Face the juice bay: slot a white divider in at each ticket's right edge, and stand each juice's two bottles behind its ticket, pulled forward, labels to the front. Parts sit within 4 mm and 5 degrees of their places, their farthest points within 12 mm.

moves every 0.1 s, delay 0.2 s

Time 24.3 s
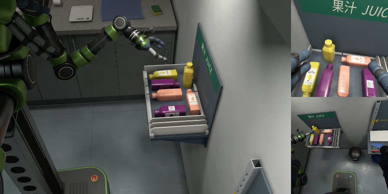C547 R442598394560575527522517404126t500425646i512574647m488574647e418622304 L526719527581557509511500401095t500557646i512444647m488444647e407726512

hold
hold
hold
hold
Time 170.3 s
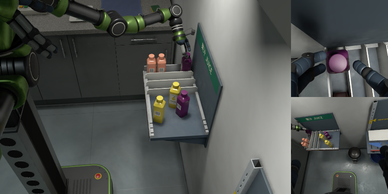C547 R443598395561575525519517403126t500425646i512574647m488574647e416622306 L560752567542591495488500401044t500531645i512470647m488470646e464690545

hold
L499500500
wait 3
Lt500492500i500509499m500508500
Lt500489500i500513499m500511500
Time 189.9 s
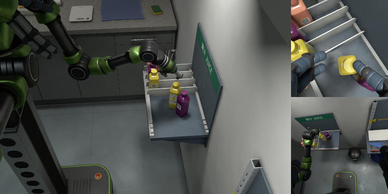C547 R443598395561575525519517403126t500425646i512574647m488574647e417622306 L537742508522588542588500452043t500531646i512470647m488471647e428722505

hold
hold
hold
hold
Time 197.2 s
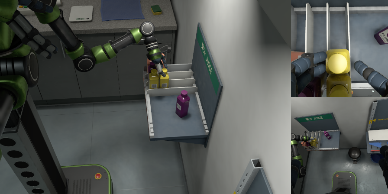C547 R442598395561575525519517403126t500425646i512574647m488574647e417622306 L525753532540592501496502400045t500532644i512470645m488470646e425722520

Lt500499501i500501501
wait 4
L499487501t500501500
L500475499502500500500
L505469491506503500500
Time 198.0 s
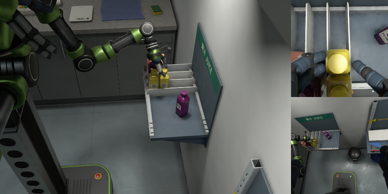C547 R442598395561575525519517403126t500425646i512574647m488574647e417622306 L525753532540592501496502400043t500530646i512470647m488470647e426722520

L511472479511507501500
L519477467512510502500
L525480457511511502500
L529485452507510502500
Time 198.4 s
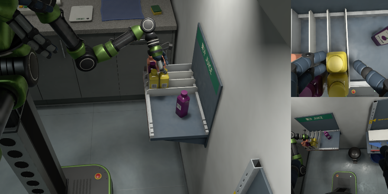C547 R442598395561575525519517403126t500425646i512574647m488574647e417622306 L528744528540592506492510401044t500531646i512470647m488470647e431720518

L531489450503508501500
L530494449498508501500
L528499449494509500500
L524505450490510499500
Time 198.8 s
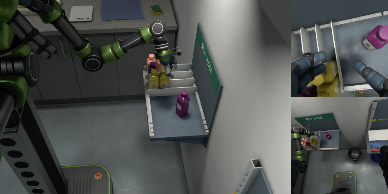C547 R443598395561575525519517403126t500425646i512574647m488574647e417622306 L538740513539592509481518403044t500531646i512470647m488470647e441716514

L521511455487511498500
L514517467487511498500
L508519480489510499500
L503515491493507499500
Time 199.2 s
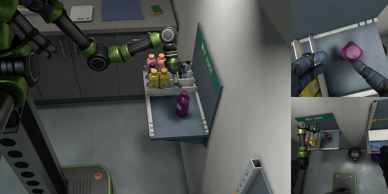C547 R443598395561575525519517403126t500425646i512574647m488574647e417622306 L546742496539592495470508405044t500531646i512470647m488470647e447713512

hold
hold
hold
L498499501
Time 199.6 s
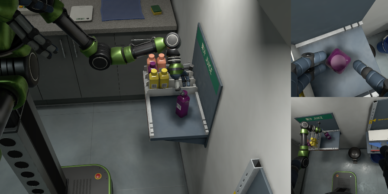C547 R443598395561575525519517403126t500425646i512574647m488574647e417622306 L548746492539591485463501407044t500531646i512470647m488470647e448712512

hold
L498504501
L498514502499500500500
L498520502
L499519502
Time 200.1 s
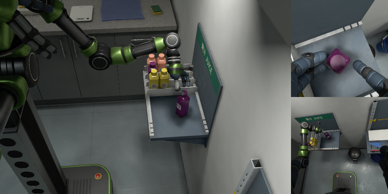C547 R443598395561575525519517403126t500425646i512574647m488574647e417622306 L548747492539591485462500407044t500531646i512470647m488470647e447713512

L498513501
hold
hold
L499500501
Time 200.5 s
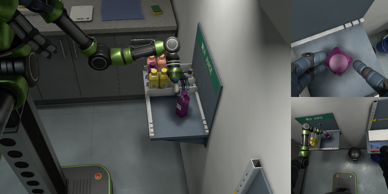C547 R443598395561575525519517403126t500425646i512574647m488574647e417622306 L548753492539591484462500407044t500531646i512470647m488470647e447713512

L499500501
hold
Lt500496500i500505500m500504500
Lt500488500i500512500m500512500
Lt500488500i500512500m500512500
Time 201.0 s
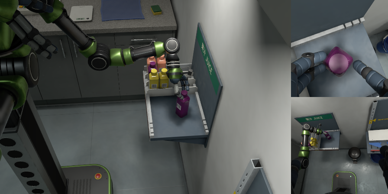C547 R443598395561575525519517403126t500425646i512574647m488574647e417622306 L548754492539591484462500407040t500530646i512472647m488472647e447713512

Lt500494500i500504500m500505500
Lt500496498i500504498m500503498
Lt500489495i500509496m500507497
Lt500483492i500515494m500513495
Lt500483493m500513496
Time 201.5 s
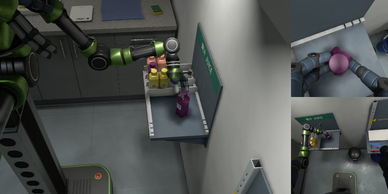C547 R443598395561575525519517403126t500425646i512574647m488574647e417622306 L548754492539591484462500407026t500522645i512479647m488479646e447713512

Li500516495m500514496
hold
hold
hold
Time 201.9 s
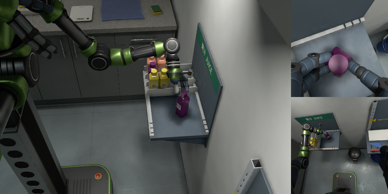C547 R443598395561575525519517403126t500425646i512574647m488574647e416622306 L548754492539591484462500407023t500520644i512479646m488480646e447713512

hold
L499498501
hold
hold
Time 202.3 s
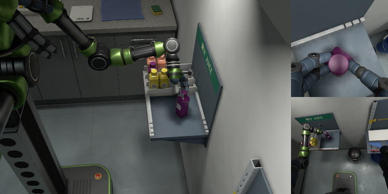C547 R443598395561575525519517403126t500425646i512574647m488574647e417622306 L548754492539591484462500407023t500520644i512479646m488480646e447713512

L499490501
L498481501500498500500
L499466501501494500500
L499452501501489499500
L500440503502484498500
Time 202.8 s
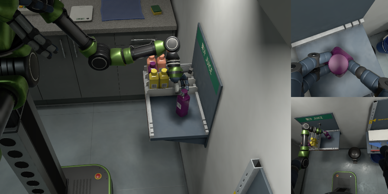C547 R443598395561575525519517403126t500425646i512574647m488574647e416622306 L548747492540591486466500406023t500520644i512479646m488480646e447713512

L500434505502481498500
L502432509503479498500
L504432515503479497500
L506437525504478496500
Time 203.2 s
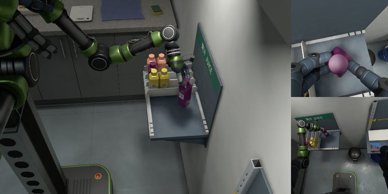C547 R442598395561575525519517403126t500425646i512574647m488574647e416622306 L549726494543590497487504401023t500520644i512479646m488480646e448712511

L507443536505478495500
L502452547504478495500
L496458554503478496500
L488464558502478496500
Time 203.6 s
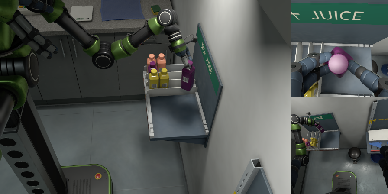C547 R443598395561575525519517403126t500425646i512574647m488574647e417622306 L551708506546588513512508401023t500520644i512479647m488480646e453709512

L481467559501478497500
L475471559500478498500
L471477559499478499500
L466489557497480500500
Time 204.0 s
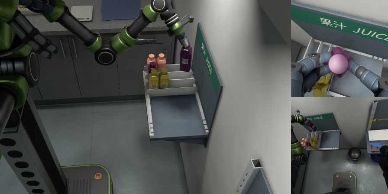C547 R443598395561575525519517403126t500425646i512574647m488574647e416622306 L546699523545586524534508406023t500520644i512479647m488480646e453708517

L463504554496482501500
L464524545495486502500
L468541535495490503500t500485495i500516494m500514495
L475554524495494503500
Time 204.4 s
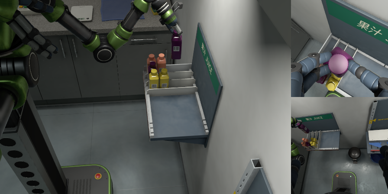C547 R443598395561575525519517403126t500425646i512574647m488574647e417622306 L534700543538588529554504416023t500520644i512479647m488480646e448711524

L481561516496497503500
L487565510497498503500
L491565506497498502500
L494557503498499502500
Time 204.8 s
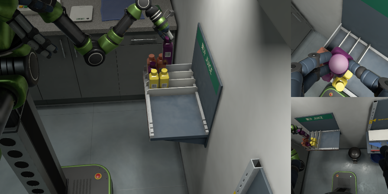C547 R442598395561575525519517403126t500425646i512574647m488574647e417622306 L528721548533591526558502418023t500520644i512480646m488480646e435718523

L496545501498499501500
L497527501
L498513500
hold
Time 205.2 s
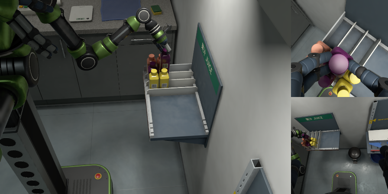C547 R443598395561575525519517403126t500425646i512574647m488574647e417622306 L527735548532592524558501419023t500520644i512480646m488480646e427721521

hold
hold
hold
hold
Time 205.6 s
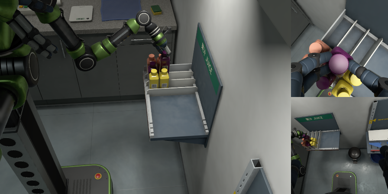C547 R443598395561575525519517403126t500425646i512574647m488574647e417622306 L527736548532592524559501419023t500520644i512480646m488480646e427721520

L498511500500499500500
L497523500500498501500
L496534500499497501500
L496536500
L495531500
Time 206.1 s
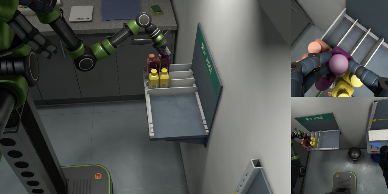C547 R443598395561575525519517403126t500425646i512574647m488574647e417622306 L527742548530592525560502420023t500520644i512480646m488480646e424722519

L494523500
L494514500
L493509500
hold
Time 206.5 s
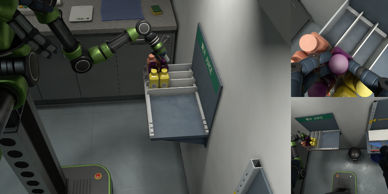C547 R443598395561575525519517403126t500425646i512574647m488574647e417622306 L526751548530592525561501421023t500520644i512480646m488480646e421723518

hold
L498499501
hold
hold
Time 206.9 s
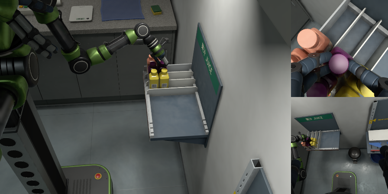C547 R442598395561575525519517403126t500425646i512574647m488574647e417622306 L525753548530592525561501421023t500520644i512480646m488480646e420724518

hold
hold
L498499500
hold
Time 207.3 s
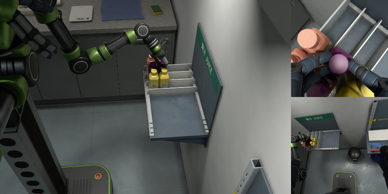C547 R443598395561575525519517403126t500425646i512574647m488574647e417622306 L525753548530592525561501421023t500520644i512480646m488480646e420724518

hold
hold
Lt500512500i500492500m500492500
Lt500511500m500493499
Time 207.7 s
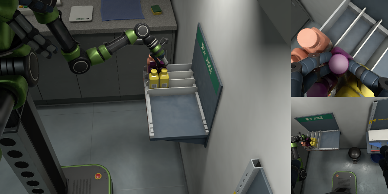C547 R443598395561575525519517403126t500425646i512574647m488574647e417622306 L525753548530592525561501421023t500520644i512480646m488480646e419724517

Lt500511499i500493499
L499500501t500507500i500492500m500492500
L499501501t500501500i500496500
Lt500499501i500498501m500497501
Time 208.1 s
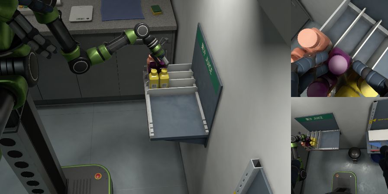C547 R442598395561575525519517403126t500425646i512574647m488574647e417622306 L525753548530592525561501421042t500532644i512472646m488473645e419724517

Lt500498501
hold
Li500501500
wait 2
L499487501t500509500i500491500m500491500
L498474500t500516500i500484500m500485500
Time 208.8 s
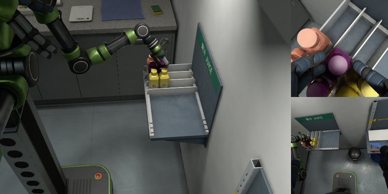C547 R442598395561575525519517403126t500425646i512574647m488574647e417622306 L525753548530592525561501421043t500531645i512470647m488470646e419724517

L490460500
L480454499m500491500
L468455499
L460459498
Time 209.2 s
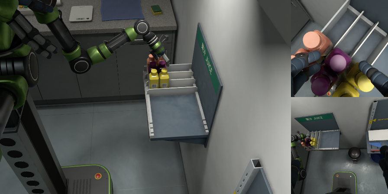C547 R443598395561575525519517403126t500425646i512574647m488574647e417622306 L523745547530592525561501421071t500545645i512457647m488457646e420723518

L459465498
L464471499
L477481500
L488491501
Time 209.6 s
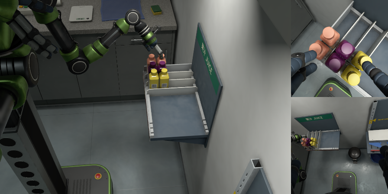C547 R442598395561575525519517403126t500425646i512574647m488574647e417622306 L511731547531592525561501421074t500546645i512455647m488455647e416725517

hold
hold
hold
hold
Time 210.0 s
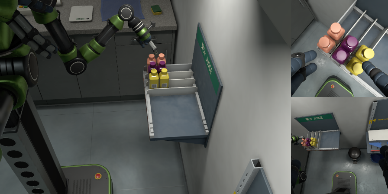C547 R443598395561575525519517403126t500425646i512574647m488574647e417622306 L507728546530592525561501421074t500546645i512455647m488455647e415725517

hold
hold
hold
hold
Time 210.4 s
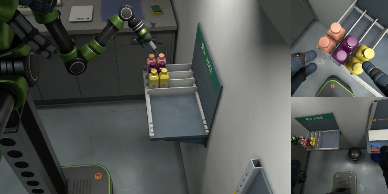C547 R442598395561575525519517403126t500425646i512574647m488574647e417622306 L507728547530592525561501421074t500546645i512455647m488455647e415725517

hold
hold
hold
hold
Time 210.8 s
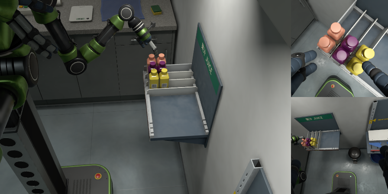C547 R443598395561575525519517403126t500425646i512574647m488574647e417622306 L507728547530592525561501421074t500546645i512455647m488455647e415725517

hold
hold
hold
hold
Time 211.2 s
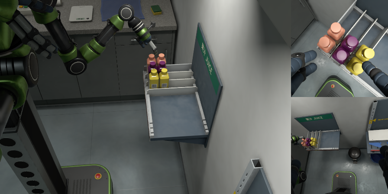C547 R442598395561575525519517403126t500425646i512574647m488574647e417622306 L507728546530592525561501421074t500546645i512455647m488455647e415725517

hold
hold
hold
hold
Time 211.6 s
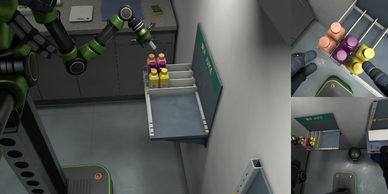C547 R442598395561575525519517403126t500425646i512574647m488574647e417622306 L507728546530592525561501421074t500546645i512455647m488455647e415725517

done
